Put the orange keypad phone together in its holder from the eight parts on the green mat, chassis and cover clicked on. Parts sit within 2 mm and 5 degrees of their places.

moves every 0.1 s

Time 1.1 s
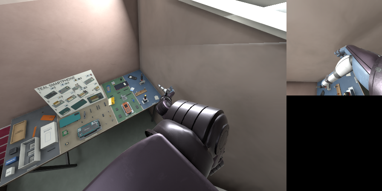C556 R539623348474520594590541516081t513490603i518589604m503590605r489590602l476588586e566614248

R499500500
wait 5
R497499499
hold
hold
R498500500
hold
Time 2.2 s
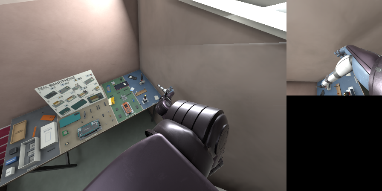C556 R539622347474520594590541516081t513490603i518589604m503590605r489590602l476588586e565614248

hold
B501500500
B506501497
B516503493
B528506489
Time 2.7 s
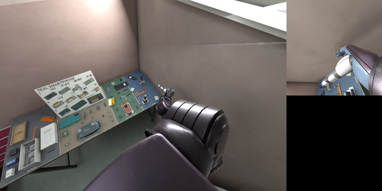C556 R538622348474520594590541517081t513490603i518589604m503590605r489590602l476588586e564614249

B538507485
B547509481
B555510478
B561511476
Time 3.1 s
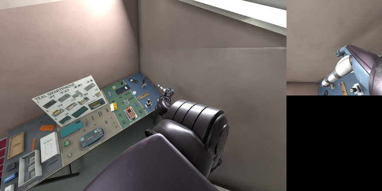C556 R538623348474520594590541516081t513490603i518589604m503590605r489590602l476588586e565614249

B565511474
B567512472
B566512473
B565511474
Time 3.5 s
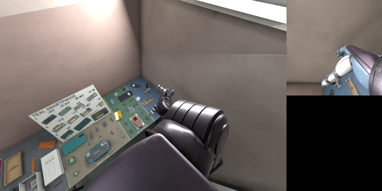C556 R539623347474520594590541516081t513490603i518589604m503590605r489590602l476588586e566614248

B561510475
B556510477
B549509480
B540508484
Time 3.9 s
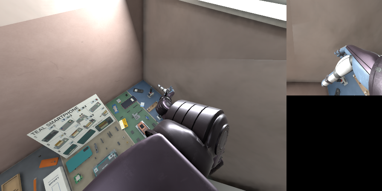C557 R539623347474520594590541516081t513490603i518589604m503590605r489590602l476588586e566614248

B530506488
B519504492
B509501496
hold
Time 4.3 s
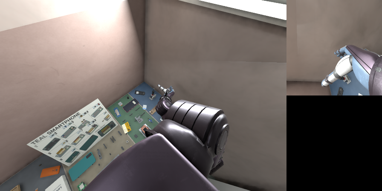C557 R539623347474520594590540516081t513490603i518589604m503590605r489590602l476588586e567614247

hold
hold
hold
hold
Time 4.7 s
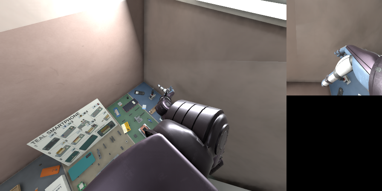C556 R539622347474520594590541516081t513490603i518589604m503590605r489590602l476588586e565614248

hold
hold
hold
R499501499
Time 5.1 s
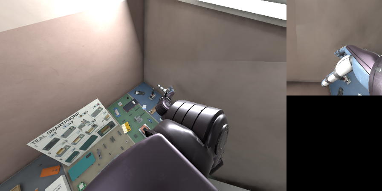C556 R539623347474520594590541516081t513490603i518589604m503590605r489590602l476588586e565614248

R498507500e500507500
R498513500e500513501
R499513500e501515501
R499507500
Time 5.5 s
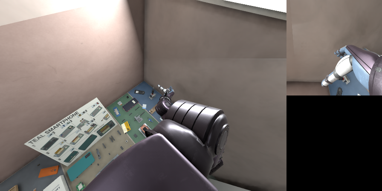C556 R539623347474520594590541516081t513490603i518589604m503590605r489590602l476588586e565614248

hold
hold
hold
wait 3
Ri499500500m500490501r500495501l500499500
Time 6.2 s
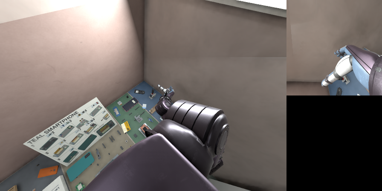C556 R539623347474520594590541516081t513490603i518589604m503590605r489590602l476588586e565614248

Ri497500500m500463490r500472498l501485506
Ri496500500m501450470r501448478l504459500
Ri496500500m502461461r502452460l506447479
Rm502481469r501472457l504461462
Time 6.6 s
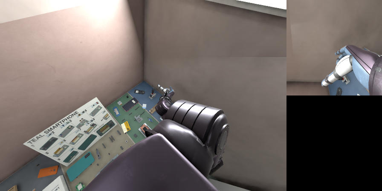C556 R539623347474520594590541516063t513490603i514589604m504541580r491541584l480548587e565614248

Rm501496486l502485466
Rm500498494r501499492l500499483
Rm500500496r500500498l500500494
R501504500500498498500t500508501i500493500r500500498l500500496
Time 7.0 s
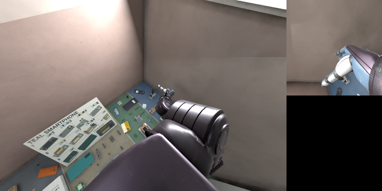C556 R539623347474520594590541516060t513489603i513588604m505536564r492533558l482533553e565614248

R506514499499494494500t500511497i500488494
R513525498498487488500t500512495i500488492
R518534497497480482500t500511488
R521536497496475478500t500504494i500497494
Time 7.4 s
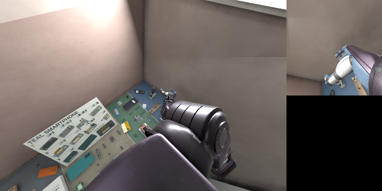C556 R543632347462527589591527530039t513503599i513574598m505537563r492533556l482533550e574607246

R520536498495473476500t500504495i500498498
R517532499495473476500t500506500i500492498m500500499r500501499
R515530499495473476500t500501498i500499498m500499500
R514528499495473476500t500505500i500495499m500500499r500500499
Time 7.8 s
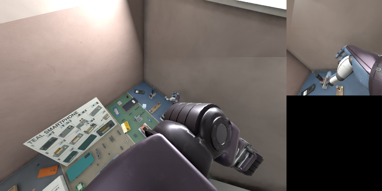C556 R550646346445548568578502562031t513509595i513568595m505537562r492534555l482533550e587596251

R514528499495473475500t500510498i501491498m500500497r500500498l501500498
R513527500496473476500t500499498i500502499m500501500r500500501l501500500
R512526500496474476500m500500501r500500501
R511526500496474476500t500493499
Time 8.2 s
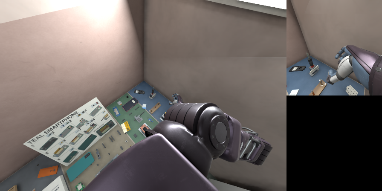C556 R556658345444571543547484587029t513511593i513568593m505537561r492534555l482533549e591591258

R511526500496473476500e494509507
R512527500495473475500e482525496
R513530499494474475500e478528498
R511530498496473476500e484521510
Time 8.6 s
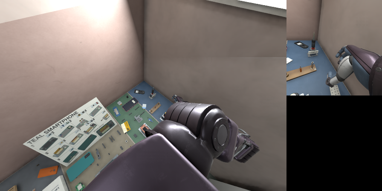C556 R562670344460590519505482598034t513508592i513571593m505537562r492534555l482533550e586598258

R512532498496473476500e490511521
R514535499496474476500
R514537499496475477500
R513536498496479480500
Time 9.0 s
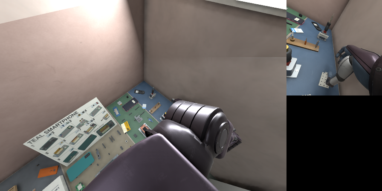C556 R568685342487599503465492593034t513508592i513571593m505537562r492534555l482533550e581603267

R509530498498485486500
R504520499499492492500
R500509499
hold
